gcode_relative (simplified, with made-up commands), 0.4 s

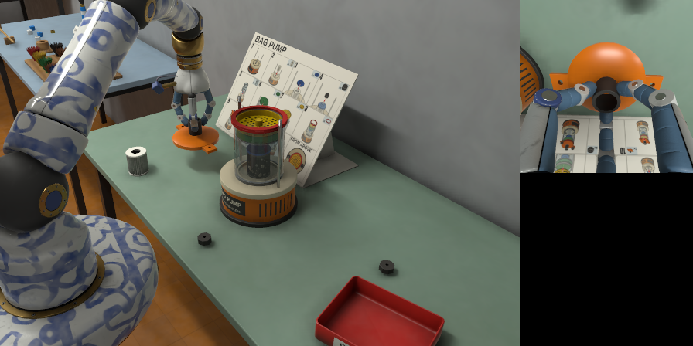R 462 410 122, 0 -1 -100, 37 93 -1, 28, tips 0 -22 147, 19 11 147, -19 11 146. Base. Camera 85 -644 665, 40 75 -53, 88 -47 0

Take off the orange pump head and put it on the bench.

G91 G1 X-1.1 Y1.6 Z-60.2 A0.0 B0.0 C0.0 S13.4
M100 (thumb) 0.0 -1.4 0.4
M100 (index) 2.0 1.4 1.5
M100 (middle) -1.7 1.7 2.1
